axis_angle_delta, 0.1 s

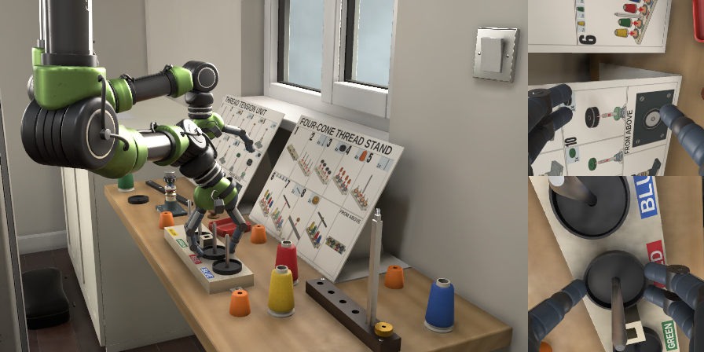R 323 -4 45, -3 0 -100, -100 9 3, 51, tips 0 -35 145, 12 33 146, -12 32 146. L 463 300 152, 64 0 -76, -76 0 -64, 81, tips 0 50 146, 12 -48 147, -12 -48 147. Base. Camera 28 -1095 513, 33 90 -27, 94 -34 1

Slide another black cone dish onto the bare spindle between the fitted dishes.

right position: 0.0 -0.1 -0.3; rotation: 0.37 -0.92 0.14 0.1; gripper: 3.6; thumb: 0.0 1.7 -0.3; index: 0.0 -1.5 -0.3; middle: 0.0 -1.3 -0.3
left position: 0.0 0.0 0.0; gripper: 8.1; thumb: 0.0 0.0 0.0; index: 0.0 0.0 0.0; middle: 0.0 0.0 0.0
base: 0.0 0.0 0.0
